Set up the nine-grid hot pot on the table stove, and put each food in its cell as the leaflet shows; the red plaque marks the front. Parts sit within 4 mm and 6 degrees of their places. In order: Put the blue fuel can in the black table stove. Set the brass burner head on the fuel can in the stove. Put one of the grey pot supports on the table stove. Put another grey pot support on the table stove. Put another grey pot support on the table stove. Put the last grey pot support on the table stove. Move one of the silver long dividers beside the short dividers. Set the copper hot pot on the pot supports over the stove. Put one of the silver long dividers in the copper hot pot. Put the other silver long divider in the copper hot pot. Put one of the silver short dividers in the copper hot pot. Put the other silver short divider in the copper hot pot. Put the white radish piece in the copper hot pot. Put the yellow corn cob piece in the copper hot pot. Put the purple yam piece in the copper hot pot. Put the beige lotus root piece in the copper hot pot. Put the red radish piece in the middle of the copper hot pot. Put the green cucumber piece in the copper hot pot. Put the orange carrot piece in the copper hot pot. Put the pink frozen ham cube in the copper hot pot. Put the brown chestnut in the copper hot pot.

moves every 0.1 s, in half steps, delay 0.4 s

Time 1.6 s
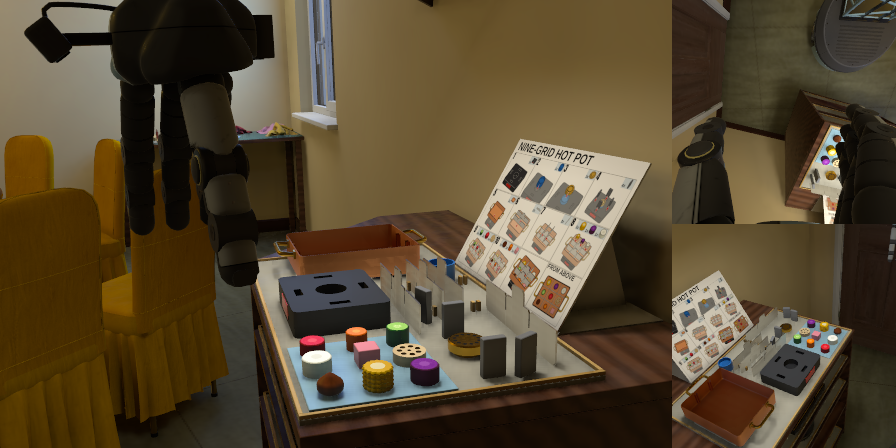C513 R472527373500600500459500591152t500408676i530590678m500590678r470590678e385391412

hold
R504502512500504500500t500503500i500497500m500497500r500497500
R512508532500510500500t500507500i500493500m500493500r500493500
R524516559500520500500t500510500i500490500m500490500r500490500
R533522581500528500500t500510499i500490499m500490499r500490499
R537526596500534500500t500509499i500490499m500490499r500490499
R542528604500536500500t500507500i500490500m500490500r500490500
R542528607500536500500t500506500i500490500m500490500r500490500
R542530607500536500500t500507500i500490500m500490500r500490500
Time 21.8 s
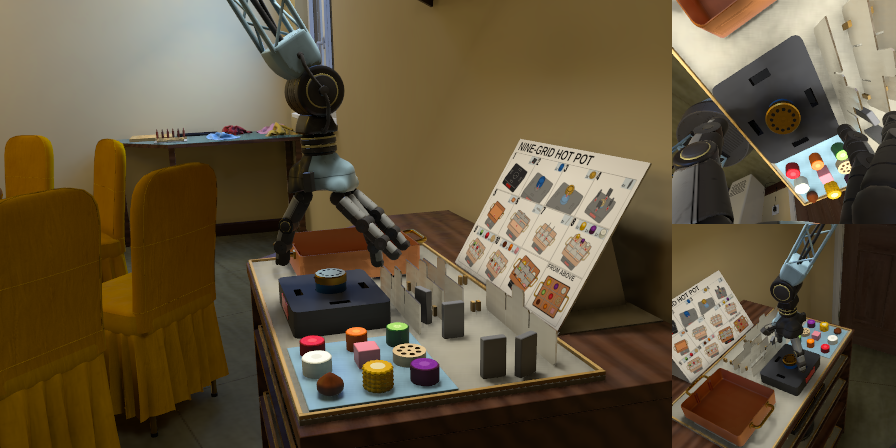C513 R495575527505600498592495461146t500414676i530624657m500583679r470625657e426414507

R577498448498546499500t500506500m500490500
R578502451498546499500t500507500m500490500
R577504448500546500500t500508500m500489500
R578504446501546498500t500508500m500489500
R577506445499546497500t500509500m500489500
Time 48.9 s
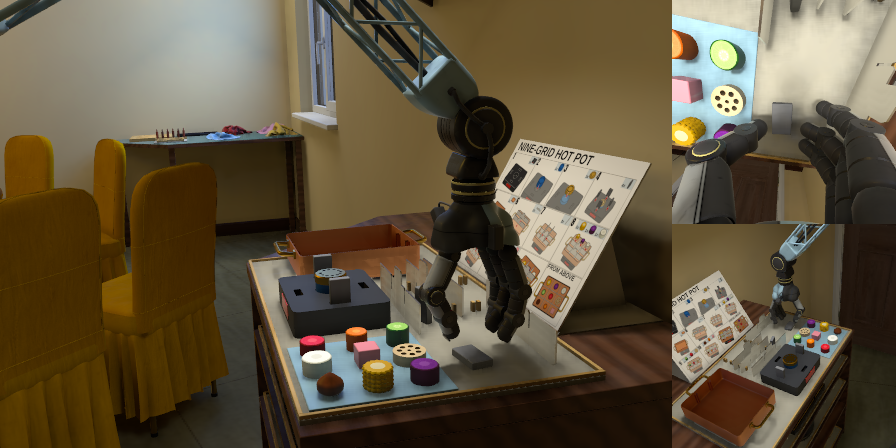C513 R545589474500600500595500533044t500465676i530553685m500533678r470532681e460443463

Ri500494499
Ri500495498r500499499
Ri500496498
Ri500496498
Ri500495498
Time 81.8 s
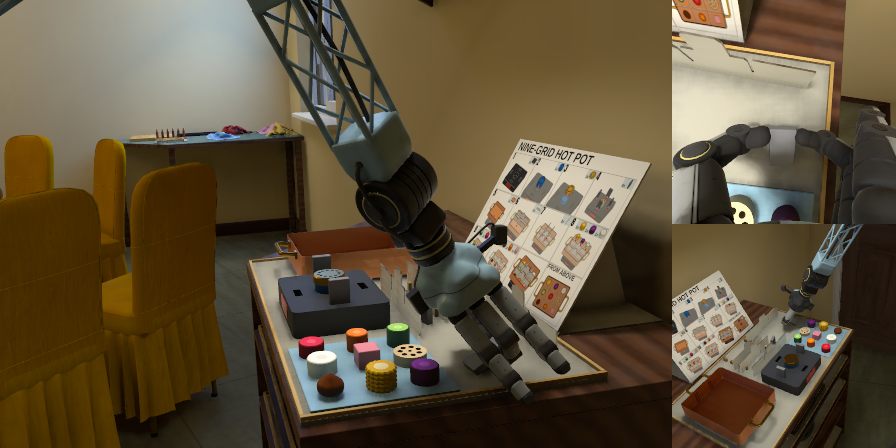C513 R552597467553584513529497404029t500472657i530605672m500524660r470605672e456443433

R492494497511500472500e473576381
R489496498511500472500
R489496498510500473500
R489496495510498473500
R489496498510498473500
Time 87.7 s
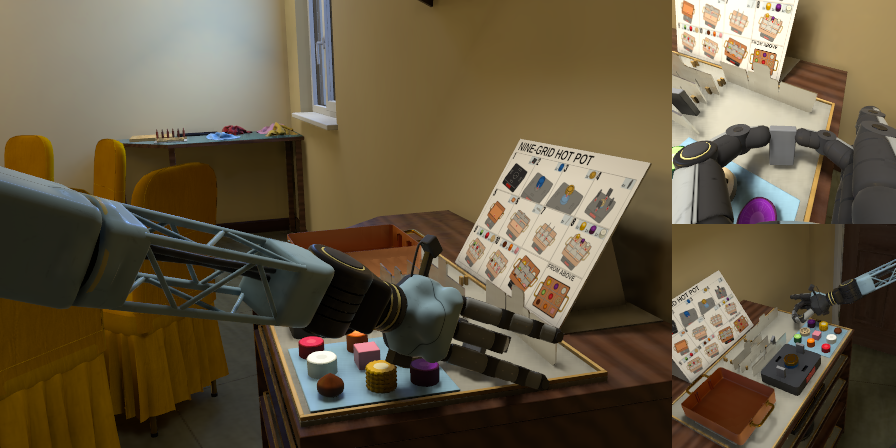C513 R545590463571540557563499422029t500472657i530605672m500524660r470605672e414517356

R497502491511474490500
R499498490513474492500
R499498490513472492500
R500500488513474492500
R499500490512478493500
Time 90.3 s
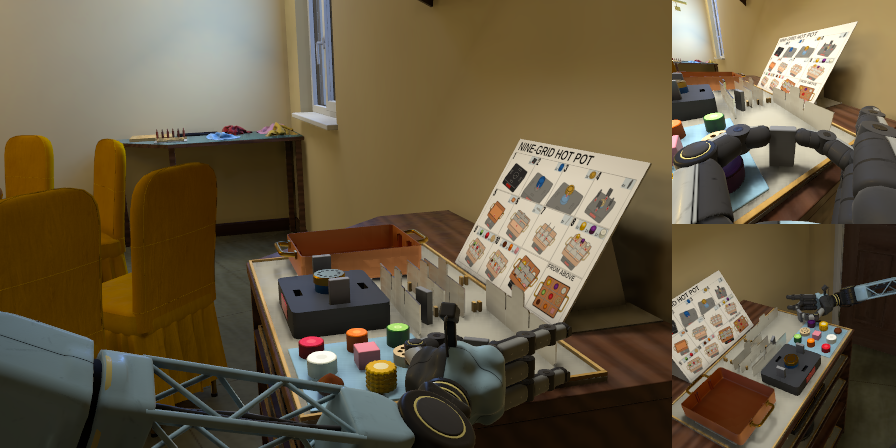C513 R543592457540503591592499460029t500472657i530605672m500524660r470605672e413545364

R499502502
hold
hold
R500502500
hold
hold
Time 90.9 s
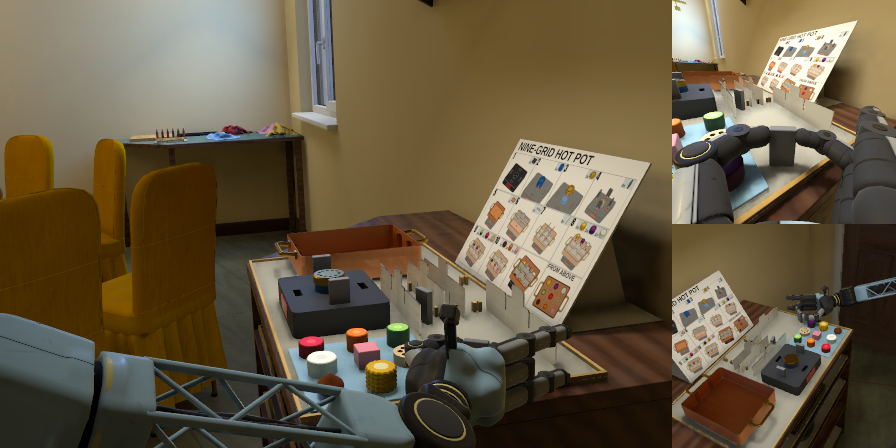C513 R543592457540503591591499460029t500472657i530605672m500524660r470605672e413545364

hold
Rt500503499i500501499m500495499r500501499
Rt500499500i500501500m500499500r500501500
Rm500501500
Rt500499500i500502499r500502499
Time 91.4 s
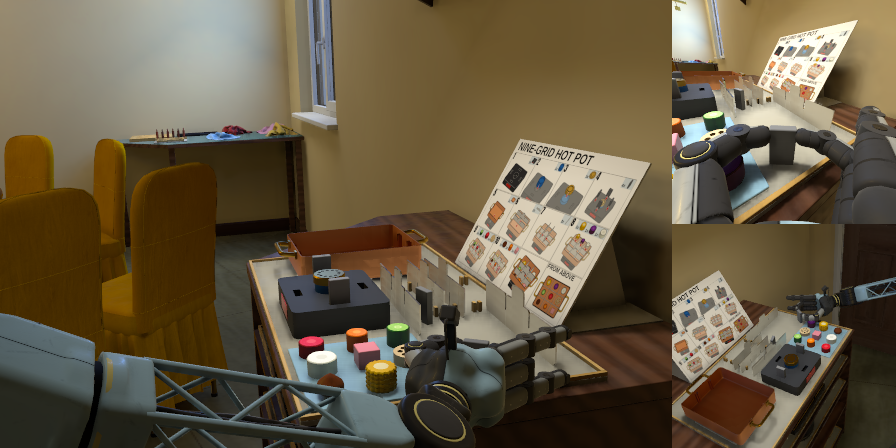C513 R543593457540503591592500460029t500472657i530605672m500524660r470605672e413545364

Rt500499500m500500499
Rt500498500i500501500m500501499r500501500
Rt500494500i500502499m500505499r500502499
Ri500509493m500508500r500509493
Rt500497500i500511492m500506500r500511492
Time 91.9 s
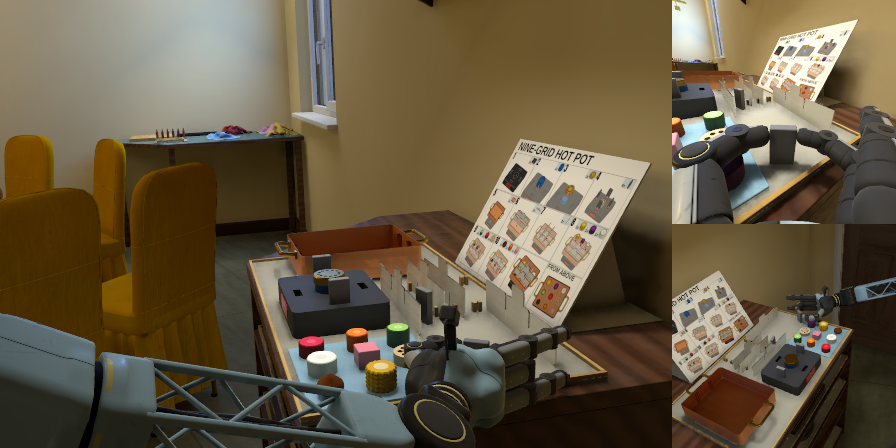C513 R543593457540503591592499460032t500470657i530606672m500526660r470606672e413545364

Rm500502500
Ri500511491r500511491
hold
hold
R500484500i500503497r500503497
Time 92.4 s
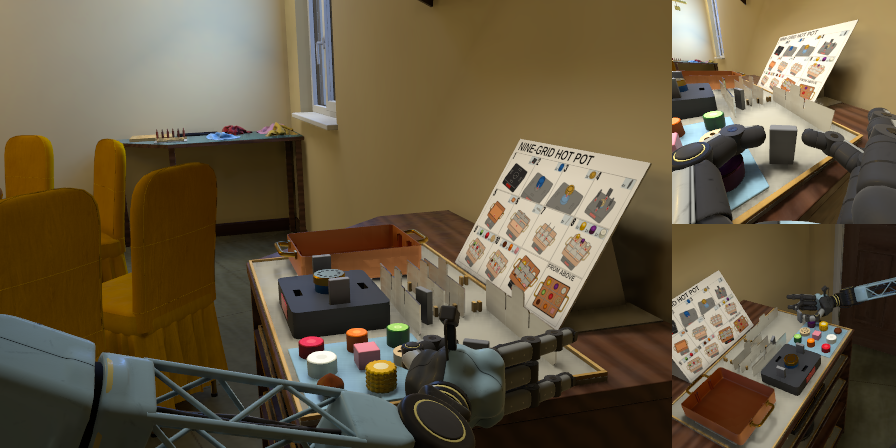C513 R543593457540503591591499460044t500465657i530616665m500533660r470616665e413545364

R500470500
R498458499494500501500
R497460501489500502500
R500466500475500505500e506420476
R499476502463498509500e513400477
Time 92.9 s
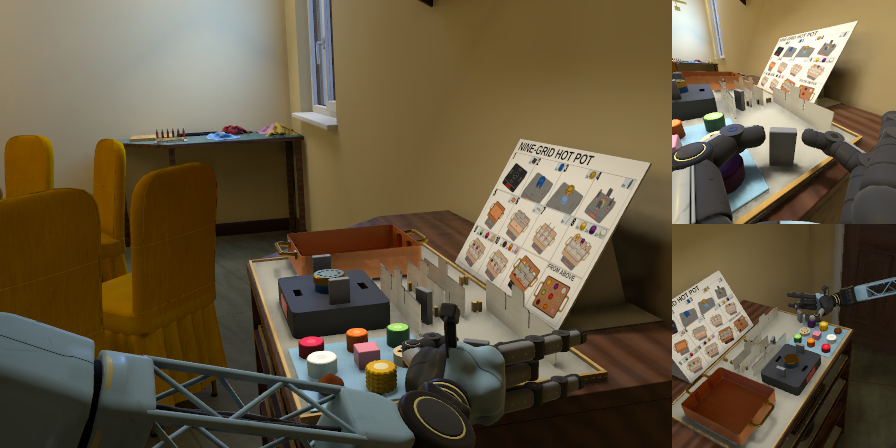C513 R543589457540503591591499460044t500465657i530624657m500532660r470624657e413543363

R500480500453498513500e521380483
R497484501452500514500e527368491
R499486502452500514500e537362505
R499488502454500515500e543358519
R500490500456500516500e549358535
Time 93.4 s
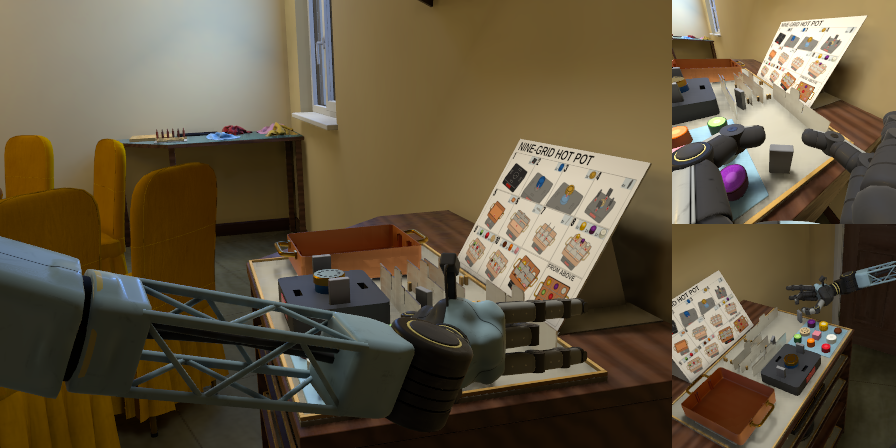C513 R542583457539531587592495461044t500465657i530624657m500532660r470624657e415522358

R499486502456500516500e550356547
R499494502456500516500e553364561
R501488503455500518500e556368575
R501490503455500521500e559372592
R501492503455502521500e560376606
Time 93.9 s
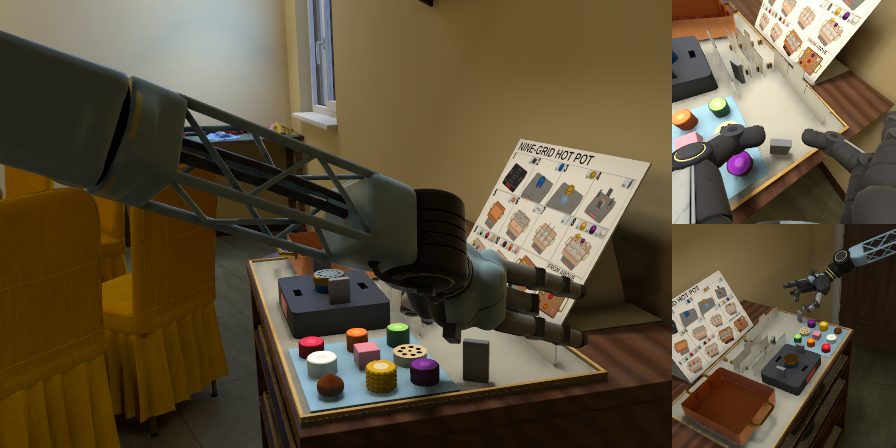C513 R542581457533563570592493463044t500465657i530624657m500532660r470624657e425488363

R501492506457502522500e560384621
R501492506457502522500e559400629
R502492504454502523500e555418634
R502492504453504524500e554440633
R499492504457504525500
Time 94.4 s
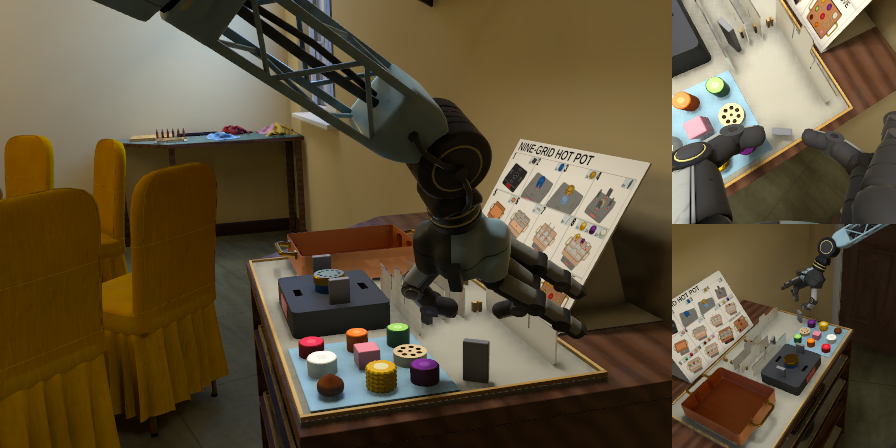C513 R542579457519591538593495464044t500465657i530624657m500532660r470624657e439458386

R499496504462504521500
R501498503473502516500
hold
hold
hold
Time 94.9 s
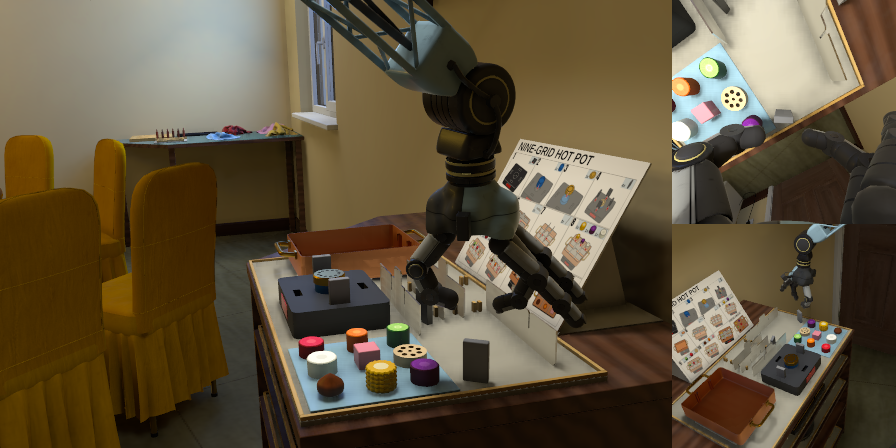C513 R542577456504600506592499462044t500465657i530624657m500532660r470624657e451444415

hold
hold
hold
hold
Rt500498503m500502503
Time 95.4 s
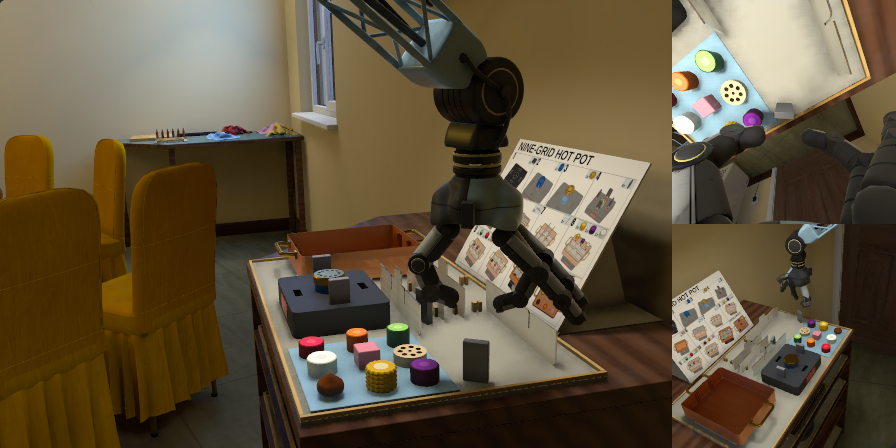C513 R542577457500600501592500461044t500465657i530624657m500532660r470624657e453445420

Rt500490511m500514512
Rt500465520m500535519
Rt500453516m500543515
Rt500456507m500536506
Rm500520500
Rt500488497m500512498
hold
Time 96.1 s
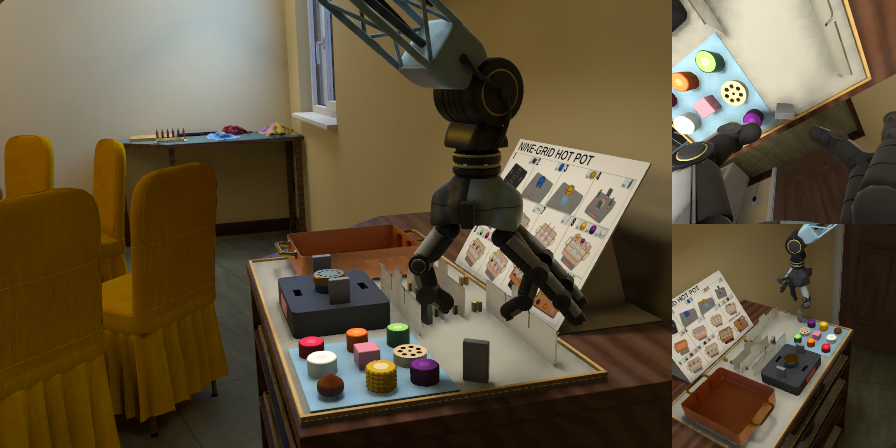C513 R542577457500600501592500461091t500444674i530624657m500558677r470624657e453445420

Rt500498499
Rt500502500m500496500
R498498499t500506500m500492500
Rt500509500m500490500
Rt500510500m500490500
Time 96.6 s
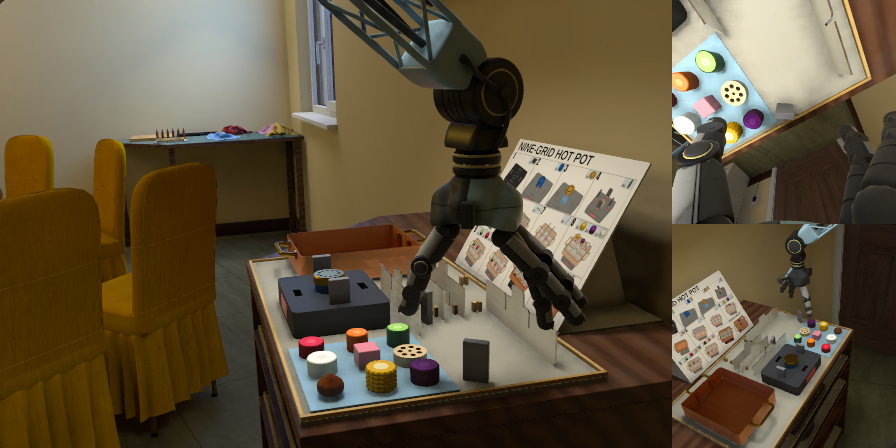C513 R542577457500600501592500461152t500408676i530624657m500590678r470624657e453445420

Rt500510500m500490500
Rt500508500m500490500
Rt500507499m500489499
Rt500506499m500489500
Rt500507499m500489500
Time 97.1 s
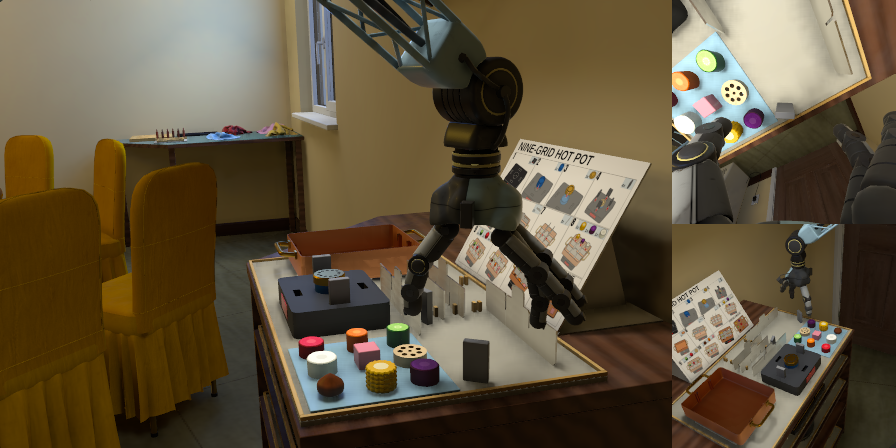C513 R542577456500600501592500461131t500421677i530624657m500575678r470624657e453444420

Rt500508500m500489500
Rt500508500m500489500
Rt500509500m500495500
Rt500509500m500495500
Rt500509500m500496500
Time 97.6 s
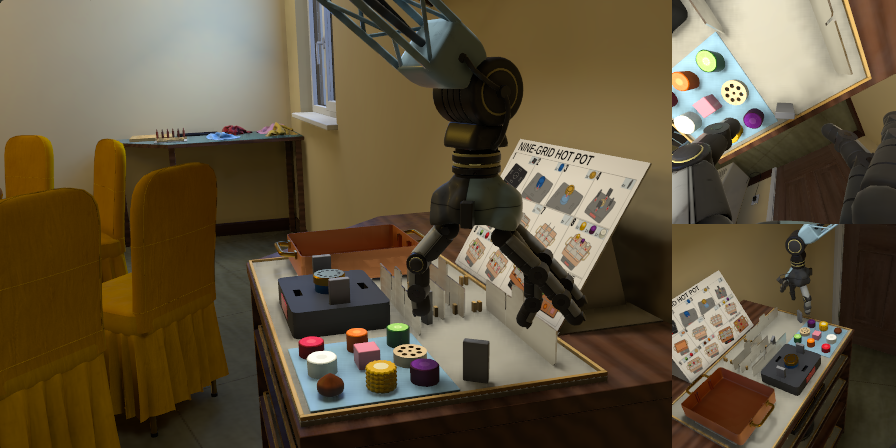C513 R542577456500600501592500461104t500431676i530624657m500558678r470624657e453444420

Rt500509500m500496500
R502512501498500499500t500509500m500494500
R502528504t500509500m500491500
R502542504500498500500t500509500m500489500
R501544503t500510500m500489500
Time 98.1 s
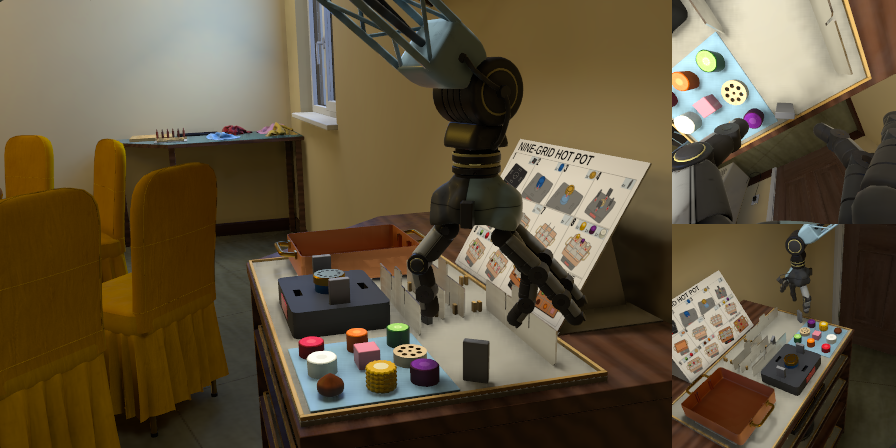C513 R542577456500600501592500461085t500442676i530624657m500550678r470624657e453444420

R500540500t500511500m500489500
R502536501t500512500m500489500
R500524500t500512500m500488500e507518497
R500510500t500512500m500489500
Rt500512500m500495500
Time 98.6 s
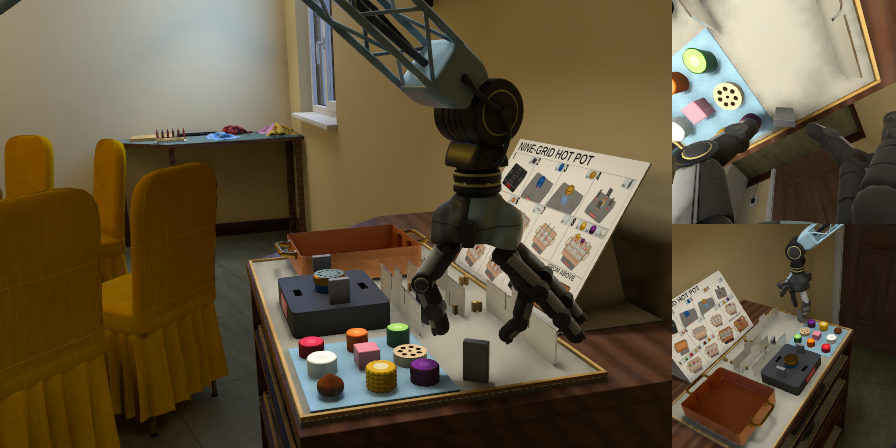C513 R542586457500600500593500462055t500457676i530624657m500535678r470624657e456450421

Rt500501499m500498499
Rt500503498i500497503m500491496r500497503
R500486500t500507497i500493506m500482493r500493506
R499466502t500512496i500493506m500479492r500493506
R485442516500506500500i500492506r500492506
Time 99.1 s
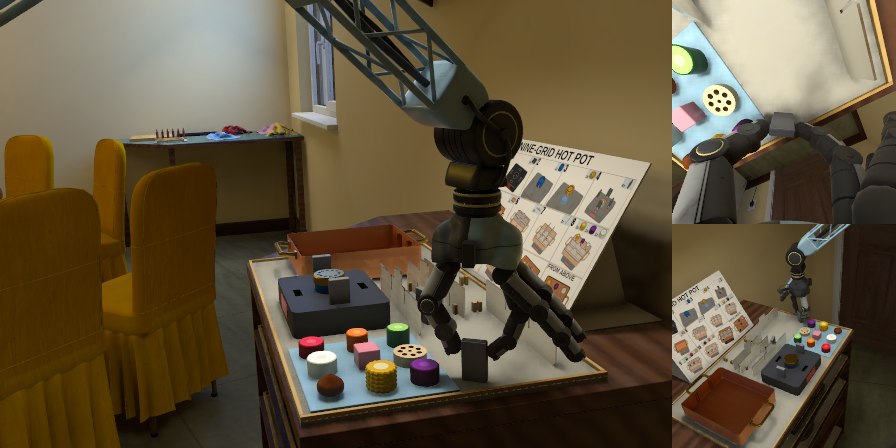C513 R542590457500600500593500462031t500471676i530624657m500525679r470624657e456452421

R466428533500514500500t500514496i500492506m500480493r500492506
R447432556500524500500i500492506r500492506e470424528
R434444571499530502500i500492505r500492505e470426538
R426460580499534502500i500492505r500492505e471430548
R421468584499536502500i500492505r500492505e471434555
